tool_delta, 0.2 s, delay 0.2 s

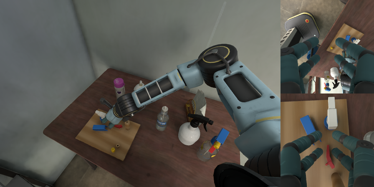R -149 565 354, -48 84 25, 44 -2 90, 17, tips 18 -16 131, 19 16 131, -19 16 131, -19 -16 131. L -384 282 137, 15 98 9, -7 -9 99, 28, tips 18 22 131, 19 -22 131, -19 -22 131, -19 22 131. Base. Head -23 47. Camera 638, 0 73 68, 100 0 0

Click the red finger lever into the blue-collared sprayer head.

R498500502500500499501t500499499i500500500m500500500r500500500 L499500500500500500499i500500500m500500500r500500500 B500500500
